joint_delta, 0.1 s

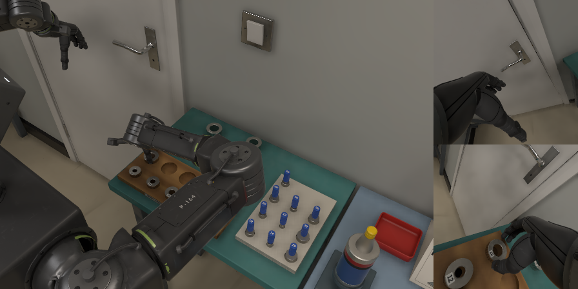R joints 89 10 -105 101 49 -59 73, 470 118 39, 0 1 -100, 83 56 0, 43, tips 12 10 104, 20 66 105, 5 66 105, -9 34 48, -18 34 44. L joints 157 72 -137 121 80 -81 66, 461 351 266, -1 -1 -100, -92 -40 1, 81, tips 13 10 103, 18 -89 104, 3 -90 105, -11 -90 102, -24 -88 86. Torso joints 694. Base. Camera -6 -483 846, 55 43 -72, 61 -79 0

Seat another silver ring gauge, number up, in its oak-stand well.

R523520498463537503491513t500494500i500507500m500507500r500500504l500499504 L502497502497504498498500 T497 B500500500
